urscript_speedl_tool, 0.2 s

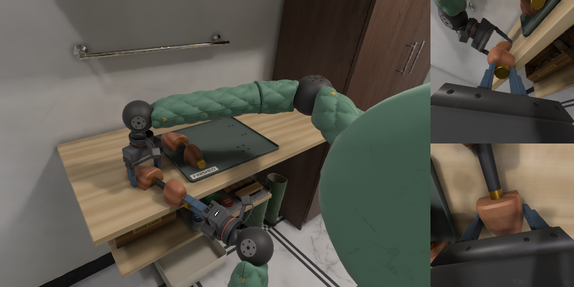R -197 532 656, 0 100 0, -63 0 -78, 83. L -45 524 534, -77 0 64, 23 93 27, 31. Base. Camera 546, 2 52 85, 100 -4 0

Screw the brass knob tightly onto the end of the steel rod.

speedl(in_tool([-0.002, 0.001, 0.002, 0.00, 0.00, 0.00]), a=5) # right
rq_move(86) # right
speedl(in_tool([0.000, 0.002, 0.000, 0.00, 0.00, 2.07]), a=5) # left
rq_move(205) # left
set_base([0.000, 0.000, 0.00])
